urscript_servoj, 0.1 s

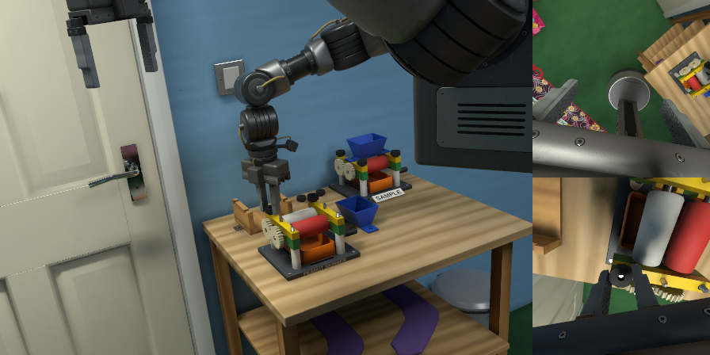R joints 76 15 -98 64 -74 -7 58, 587 -167 120, 0 -1 -100, -99 16 0, 28. L joints 136 19 -129 88 -71 44 152, 555 226 518, 0 0 -100, 0 -100 0, 110. Torso joints 881. Base. Camera -55 778 611, 53 -78 -34, -84 -52 -12
servoj([1.3297, 0.2571, -1.7090, 1.1198, -1.2947, -0.1255, 1.0191]) # right
rq_move(191) # right
servoj([2.3735, 0.3249, -2.2514, 1.5379, -1.2383, 0.7617, 2.6477]) # left
rq_move(0) # left
set_torso([0.881])
set_base([0.000, 0.000, 0.0000])

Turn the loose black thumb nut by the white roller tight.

servoj([1.3305, 0.2544, -1.7152, 1.1099, -1.2897, -0.1182, 1.2659]) # right
rq_move(213) # right
servoj([2.3714, 0.3242, -2.2517, 1.5369, -1.2373, 0.7606, 2.6479]) # left
set_base([0.000, 0.000, -0.0003])
